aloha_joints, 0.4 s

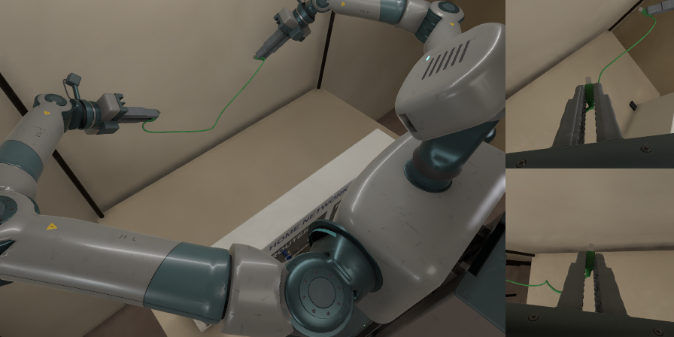R joints 98 61 -90 98 -77 53 50, 716 -294 404, 47 50 -73, -10 -79 -61, 12. L joints 109 43 -118 81 -18 52 -25, 709 146 402, 7 -82 -56, -55 -50 67, 12. Torso joints 825. Base. Camera 24 392 997, 46 -43 -78, -68 -73 0
[1.894, 0.756, -2.060, 1.419, -0.316, 0.899, -0.431, 0.09, 1.704, 1.069, -1.569, 1.713, -1.346, 0.931, 0.877, 0.09, 0.825, 0.000, 0.000, 0.000]

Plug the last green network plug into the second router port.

[1.958, 0.769, -2.106, 1.376, -0.316, 0.932, -0.296, 0.00, 1.704, 1.070, -1.546, 1.660, -1.210, 0.952, 0.759, 0.00, 0.825, 0.000, 0.000, 0.000]
